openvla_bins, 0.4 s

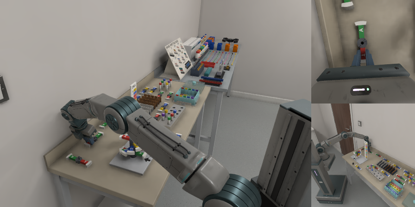R -320 185 1103, 13 70 71, 91 20 -36, 14. Base. Camera 1491, 2 -89 -46

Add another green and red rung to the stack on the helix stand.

132 89 95 128 105 116 0 128 128 128
